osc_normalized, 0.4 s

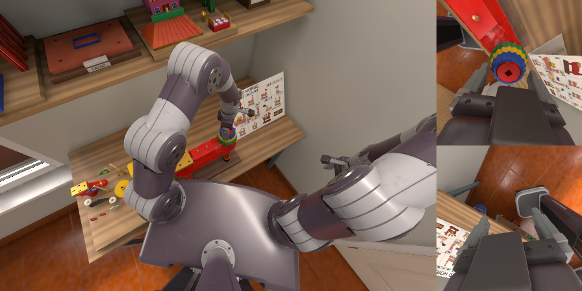R 258 -394 323, 0 -1 -100, -100 3 0, 94. L 435 37 305, 1 0 -100, 100 -9 1, 86. Base. Camera 5 9 972, 45 8 -89, 17 -99 0

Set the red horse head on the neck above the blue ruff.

[-0.002, 0.000, 0.001, 0.000, 0.000, 0.000, -1.00, -0.049, 0.281, 0.209, 0.013, -0.002, -0.212, -0.23, 0.000, 0.000, 0.000]
